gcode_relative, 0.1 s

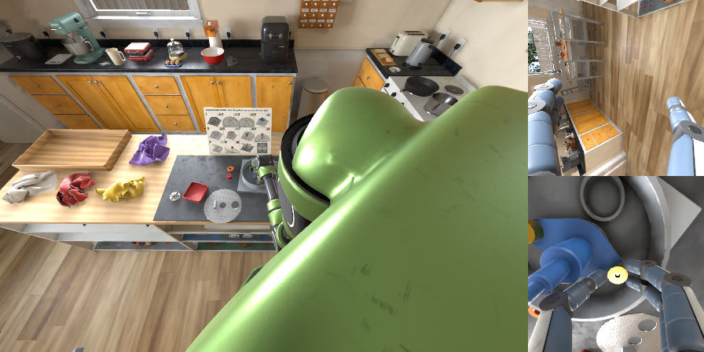R 433 -492 72, 0 0 -100, -91 42 0, 23, tips 0 -20 145, 12 19 147, -12 19 147. L 408 408 266, 71 41 -57, -49 -28 -82, 126, tips 0 75 145, 12 -74 147, -12 -74 147. Base. Head -54 56. Camera 74 -58 922, 33 -45 -83, -81 -59 0

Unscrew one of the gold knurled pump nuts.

T1 G91 G1 X0.0 Y0.0 Z0.0 A0.0 B0.0 C1.1 S13.4
T1 M100 (thumb) 0.0 3.1 -0.8
T1 M100 (index) 0.0 -3.0 0.0
T1 M100 (middle) 0.0 -3.6 0.0
